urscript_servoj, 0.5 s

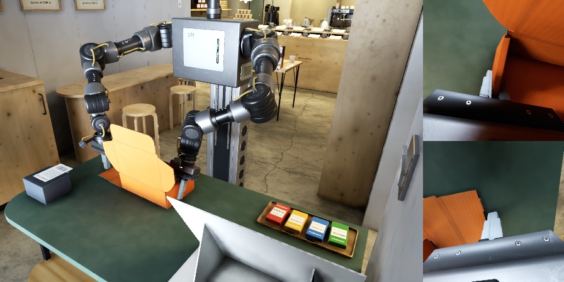R joints 80 21 -123 78 -53 -1 -30, 536 -227 14, -1 0 -100, -1 -100 0, 0. L joints 68 26 -104 94 -54 -42 -32, 544 176 25, 40 0 -92, -1 -100 0, 8. Torso joints 794. Base. Camera 1262 775 672, -77 -49 -42, -55 84 2
servoj([1.4032, 0.3712, -2.1492, 1.3690, -0.9194, -0.0213, -0.5316]) # right
rq_move(255) # right
servoj([1.1863, 0.4591, -1.8111, 1.6407, -0.9511, -0.7325, -0.5510]) # left
rq_move(235) # left
set_torso([0.794])
set_base([0.000, 0.000, 0.0000])

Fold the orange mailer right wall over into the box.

servoj([1.3994, 0.3708, -2.1507, 1.3657, -0.9151, -0.0241, -0.5325]) # right
rq_move(243) # right
servoj([1.1861, 0.4586, -1.8107, 1.6397, -0.9514, -0.7322, -0.5514]) # left
rq_move(255) # left
set_base([0.000, 0.000, -0.0001])
